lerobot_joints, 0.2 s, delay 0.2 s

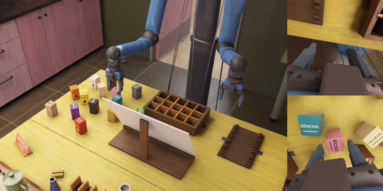R joints 7 10 92 0 -102 -12, 496 -268 93, 0 0 -100, 8 -100 0, 62. L joints 30 -15 125 0 -110 -30, 300 341 127, 0 0 -100, 0 -100 0, 94. Torso joints 824. Base. Camera 1581 624 1074, -67 -43 -60, -54 84 0
{"right_j1.pos": 7.1, "right_j2.pos": 10.1, "right_j3.pos": 91.7, "right_j4.pos": -0.2, "right_j5.pos": -101.6, "right_j6.pos": -11.6, "right_grip.pos": 66, "left_j1.pos": 29.6, "left_j2.pos": -15.1, "left_j3.pos": 124.8, "left_j4.pos": 0.0, "left_j5.pos": -109.6, "left_j6.pos": -29.7, "left_grip.pos": 100, "t1.pos": 824.0, "forward.pos": 0.0, "left.pos": 0.0, "turn_left.pos": 0.0}

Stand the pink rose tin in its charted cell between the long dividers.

{"right_j1.pos": 7.0, "right_j2.pos": 9.8, "right_j3.pos": 88.9, "right_j4.pos": -0.1, "right_j5.pos": -98.6, "right_j6.pos": -11.4, "right_grip.pos": 66, "left_j1.pos": 29.7, "left_j2.pos": -15.1, "left_j3.pos": 124.8, "left_j4.pos": 0.0, "left_j5.pos": -109.6, "left_j6.pos": -29.8, "left_grip.pos": 100, "t1.pos": 824.0, "forward.pos": 0.0, "left.pos": -0.1, "turn_left.pos": 0.0}
